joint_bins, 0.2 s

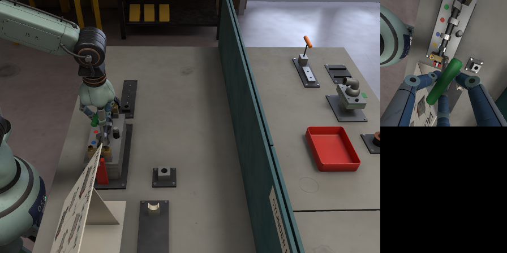R joints -4 -11 119 5 67 13, 304 43 265, -5 9 -99, 98 -19 -7, 4, tips 0 -13 147, 9 5 146, -6 2 146. Torso joints 285. Base. Camera 497 -758 977, 6 73 -68, 100 -6 3

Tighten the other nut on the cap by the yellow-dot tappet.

124 129 125 124 136 60 0 128 128 128 128 128 129 129 129 128 128 128 128 128
